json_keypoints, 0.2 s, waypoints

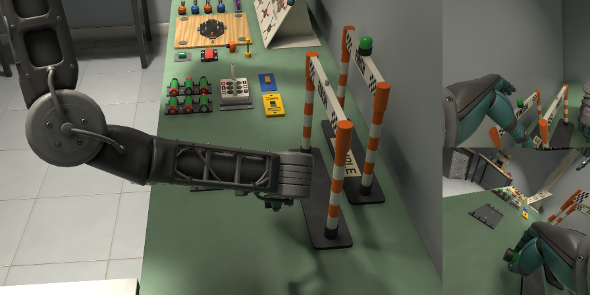R 393 -221 65, 3 16 -99, 6 99 16, 10, tips 15 27 124, 15 61 125, 7 44 65, -10 42 57. L 509 54 380, 3 -53 -85, -81 48 -33, 96, tips 15 12 123, 21 -106 124, 4 -106 125, -13 -107 122. Camera 285 -943 757, 0 79 -61, 100 -4 -5
{"right": {"points": [389.5, -239.5, 183.5, 392.3, -235.4, 62.6, 394.0, -205.7, 67.4], "thumb": [15.4, 27.4, 124.2], "index": [15.4, 61.2, 125.5], "middle": [6.8, 43.9, 65.1], "ring": [-10.0, 41.6, 57.2]}, "left": {"points": [505.6, 117.3, 482.0, 461.7, 81.6, 361.3, 556.1, 25.9, 399.3], "thumb": [15.0, 12.0, 123.1], "index": [21.1, -105.6, 124.2], "middle": [4.0, -106.2, 125.3], "ring": [-12.6, -106.9, 121.5]}}

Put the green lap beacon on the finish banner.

{"right": {"points": [373.5, -229.3, 221.4, 396.7, -222.8, 103.4, 397.5, -203.0, 106.3], "thumb": [16.4, 42.8, 119.8], "index": [17.5, 46.0, 120.4], "middle": [6.8, 44.9, 62.6], "ring": [-9.9, 42.1, 56.2]}, "left": {"points": [505.5, 117.5, 481.8, 461.7, 81.8, 361.1, 556.1, 26.1, 399.1]}}
